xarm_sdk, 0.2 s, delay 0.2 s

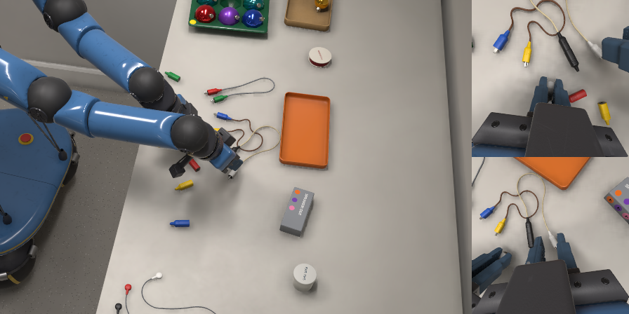R 809 -203 64, 33 45 -83, 80 -60 0, 24. L 715 -146 28, 48 14 -86, 27 -96 0, 13. Camera 950 -1210 1398, -8 60 -79, 97 22 7
right.set_servo_cartesian([808.5, -203.3, 63.7, -180.0, -33.8, 53.3])
right.set_gripper_position(216)
left.set_servo_cartesian([714.8, -146.0, 28.4, -180.0, -30.2, 15.7])
left.set_gripper_position(120)

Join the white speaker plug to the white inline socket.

right.set_servo_cartesian([808.7, -203.6, 64.4, -180.2, -34.0, 53.4])
left.set_servo_cartesian([696.9, -138.1, 50.2, -179.5, -34.0, -2.2])
left.set_gripper_position(2)
